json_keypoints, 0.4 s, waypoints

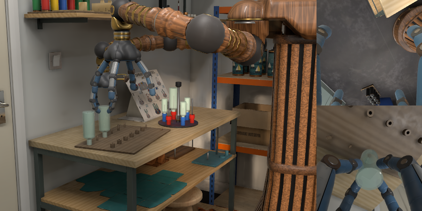R 767 6 971, 0 0 -100, 45 89 0, 50, tips 0 -34 179, 34 0 179, 0 36 179, -35 0 179. L 503 447 1136, 0 0 -100, 0 -100 0, 195, tips 0 110 179, 110 0 179, 0 -110 179, -110 0 179. Base. Camera -25 1847 1357, 27 -95 -18, -96 -27 0
{"right": {"points": [767.0, 6.9, 1091.5, 751.7, -24.7, 971.6, 782.7, 37.5, 971.4], "thumb": [0.0, -33.6, 179.0], "index": [34.0, 0.0, 179.1], "middle": [-0.3, 35.5, 178.9], "ring": [-35.2, 0.2, 178.8]}, "left": {"points": [502.9, 447.0, 1255.5, 502.6, 339.2, 1135.6, 502.6, 554.6, 1135.4], "thumb": [0.0, 109.7, 178.8], "index": [109.8, 0.0, 178.8], "middle": [0.0, -109.7, 178.9], "ring": [-109.8, 0.0, 178.8]}, "base": [0.0, 0.0, 0.000]}

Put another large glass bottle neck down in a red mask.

{"right": {"points": [764.9, 4.6, 1120.4, 752.8, -20.5, 1000.5, 777.3, 28.6, 1000.3], "thumb": [0.0, -23.0, 174.9], "index": [19.0, -0.2, 173.1], "middle": [-0.1, 20.2, 172.9], "ring": [-20.5, 0.2, 172.8]}, "left": {"points": [503.3, 447.1, 1255.3, 503.1, 339.3, 1135.3, 503.1, 554.7, 1135.2]}}
